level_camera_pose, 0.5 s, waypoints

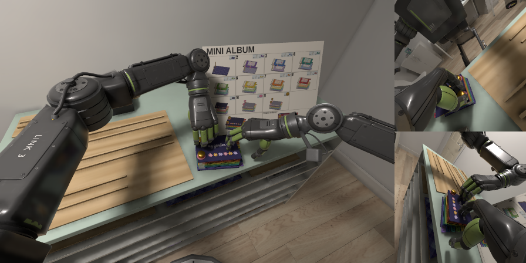R 138 419 328, -25 96 10, -93 -27 27, 67, tips 15 6 124, 23 88 125, 6 88 125, -10 40 66, -21 39 59. L 2 404 361, 2 100 -2, -17 2 98, 11, tips 20 -34 123, 21 -58 124, 3 -62 125, -13 -57 122, -28 -59 109. Base. Head 6 46. Camera 1269, 0 72 70, 100 0 0
R535605332475596510407473527067t500500500i500500500m500500500r500500500l500500500 L500601340502600498483502598011t500500500i500500500m500500500r500500500l500500500 B500500500 E500500

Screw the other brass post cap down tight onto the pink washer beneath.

R535610331480598506407480529052i501500501m499490502 L502601340502600500444501583029t494510500i500490501m500494500r500488500l499488500 E501499
